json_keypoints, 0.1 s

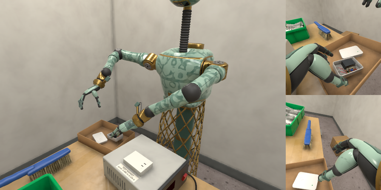R 434 -309 174, 27 39 -88, 82 -58 -1, 74, tips 13 -4 105, 18 83 105, 3 83 105. L 391 -147 61, -10 -59 -80, -98 17 0, 49, tips 13 3 104, 13 -82 105, 5 -36 61. Camera 864 358 529, -74 -57 -36, -61 79 2
{"right": {"points": [401.3, -356.0, 279.7, 395.1, -281.8, 174.5, 472.0, -335.8, 173.8], "thumb": [12.6, -4.0, 104.7], "index": [18.0, 82.6, 105.5], "middle": [3.1, 82.7, 105.2]}, "left": {"points": [403.9, -76.3, 157.1, 357.2, -140.9, 60.9, 425.5, -152.9, 60.8], "thumb": [12.8, 2.7, 104.0], "index": [12.7, -82.4, 104.9], "middle": [5.5, -36.3, 61.4]}}

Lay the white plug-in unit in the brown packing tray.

{"right": {"points": [401.2, -355.7, 279.8, 394.7, -281.4, 174.6, 472.0, -335.7, 174.0], "thumb": [12.8, -4.8, 104.8], "index": [18.0, 82.8, 105.4], "middle": [2.9, 82.9, 105.2]}, "left": {"points": [406.5, -59.0, 200.9, 359.4, -123.5, 104.8, 428.3, -135.7, 104.7], "thumb": [12.6, 2.5, 103.9], "index": [13.2, -82.0, 104.9], "middle": [5.5, -36.3, 61.7]}}
